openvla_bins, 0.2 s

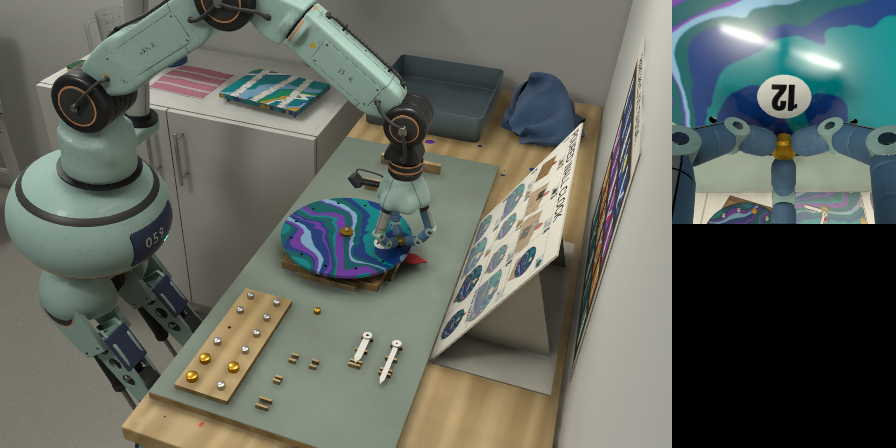R 118 34 1286, -1 82 58, 77 -36 52, 13, tips 0 -15 133, 13 7 133, -13 7 133. Base. Camera 836, 2 -82 -58

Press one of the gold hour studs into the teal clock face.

128 132 131 128 128 128 0 128 128 128 128 128 128 128 128 128 128 128 128
